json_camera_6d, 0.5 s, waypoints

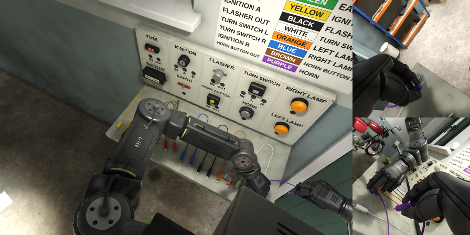R 383 234 712, -30 13 94, -70 -70 -12, 3, tips 12 30 105, 21 45 106, 5 46 105, -9 36 47, -18 35 43. L 264 263 797, 4 51 86, -69 -60 39, 7, tips 13 -29 104, 20 -48 105, 5 -48 106, -8 -33 52, -17 -33 47. Base. Camera 868, -1 -54 -84
{"right": {"position": [0.383, 0.234, 0.712], "rotation": [-0.649, 0.698, -0.304, -0.699, -0.704, -0.122], "gripper": 0.003, "thumb": [0.012, 0.030, 0.105], "index": [0.021, 0.045, 0.106], "middle": [0.005, 0.046, 0.105], "ring": [-0.009, 0.036, 0.047], "little": [-0.018, 0.035, 0.043]}, "left": {"position": [0.264, 0.263, 0.797], "rotation": [-0.718, 0.614, -0.329, -0.695, -0.604, 0.390], "gripper": 0.007, "thumb": [0.013, -0.029, 0.104], "index": [0.020, -0.048, 0.105], "middle": [0.005, -0.048, 0.106], "ring": [-0.008, -0.033, 0.052], "little": [-0.017, -0.033, 0.047]}, "base": [0.000, 0.000, 0.000]}

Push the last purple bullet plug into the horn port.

{"right": {"position": [0.334, 0.193, 0.716], "rotation": [-0.554, 0.757, -0.347, -0.757, -0.632, -0.168], "gripper": 0.000, "thumb": [0.015, 0.042, 0.101], "index": [0.018, 0.036, 0.102], "middle": [0.005, 0.042, 0.103], "ring": [-0.009, 0.036, 0.047], "little": [-0.018, 0.035, 0.043]}, "left": {"position": [0.227, 0.205, 0.760], "rotation": [-0.748, 0.623, 0.229, -0.511, -0.761, 0.400], "gripper": 0.000, "thumb": [0.014, -0.041, 0.100], "index": [0.019, -0.042, 0.103], "middle": [0.005, -0.041, 0.102], "ring": [-0.008, -0.033, 0.049], "little": [-0.017, -0.033, 0.044]}, "base": [0.000, 0.000, 0.000]}
